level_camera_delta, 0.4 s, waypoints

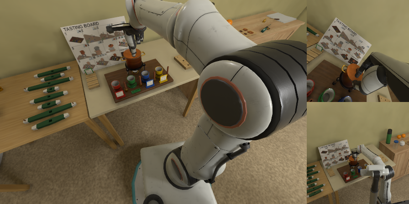R -116 389 620, -2 99 10, -35 -11 93, 1, tips 22 50 176, 23 83 178, 9 62 105, -14 57 94, -30 56 84. Base. Camera 614, 0 82 57, 100 0 0

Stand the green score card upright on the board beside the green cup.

R348510524502500502499t500500500i499499500m500500500r500500499l500500500 B500500500
